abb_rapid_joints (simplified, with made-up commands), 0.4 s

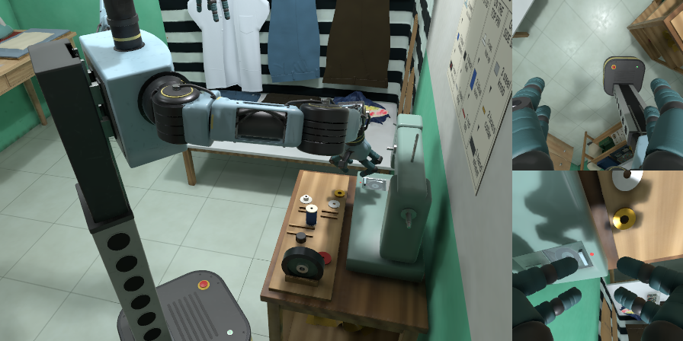R joints 86 42 -110 85 80 -54 -72, 572 -212 92, 25 7 -96, -48 87 -6, 35, tips 18 -25 110, 19 25 110, -19 25 110, -19 -25 110. L joints 159 59 -126 104 127 -107 130, 381 293 475, 0 0 -100, 0 -100 0, 112, tips 19 66 131, 19 -66 131, -19 -66 131, -19 66 131. Torso joints 719. Base. Camera -116 -927 819, 36 72 -59, 87 -48 -5
T_ROB_R: MoveAbsJ [86.2,42.1,-109.7,84.8,80.3,-54.2,-71.6], v10, fine, tool0;
T_ROB_R: g_MoveTo 34.7;
T_ROB_R: Set_thumb [18.4,-25.5,110.1];
T_ROB_R: Set_index [18.6,25.5,109.8];
T_ROB_R: Set_middle [-18.6,25.0,109.7];
T_ROB_R: Set_ring [-18.6,-25.0,109.7];
T_ROB_L: MoveAbsJ [158.6,58.8,-126.4,104.2,126.7,-106.9,129.9], v10, fine, tool0;
T_ROB_L: g_MoveTo 111.7;
T_ROB_L: Set_thumb [18.6,66.1,131.1];
T_ROB_L: Set_index [18.6,-66.1,131.0];
T_ROB_L: Set_middle [-18.6,-66.1,131.0];
T_ROB_L: Set_ring [-18.6,66.1,131.0];
Set_torso [718.6];
Set_base [0.0,0.0,0.0];

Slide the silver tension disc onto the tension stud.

T_ROB_R: MoveAbsJ [84.5,46.7,-108.7,88.5,88.1,-54.8,-110.0], v100, fine, tool0;
T_ROB_R: g_MoveTo 34.5;
T_ROB_R: Set_thumb [18.4,-25.7,109.8];
T_ROB_R: Set_index [18.6,26.0,109.4];
T_ROB_R: Set_middle [-18.6,25.3,109.8];
T_ROB_R: Set_ring [-18.6,-25.3,109.8];
T_ROB_L: MoveAbsJ [158.5,59.0,-126.5,104.5,126.6,-106.8,130.0], v10, fine, tool0;
Set_torso [720.0];
Set_base [0.0,0.1,0.0];
